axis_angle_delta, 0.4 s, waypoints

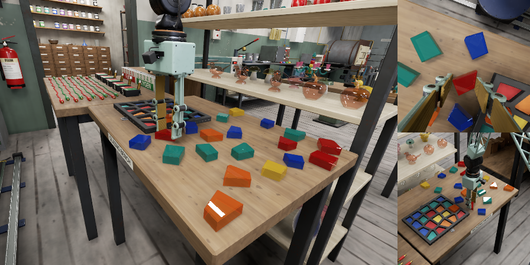R 678 -119 839, 0 0 -100, -20 98 0, 55. Camera 384 -637 1073, 58 72 -38, 80 -60 6

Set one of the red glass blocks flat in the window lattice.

position: 0.0 0.2 2.6; rotation: -0.02 -0.09 -1.00 0.5; gripper: 4.6
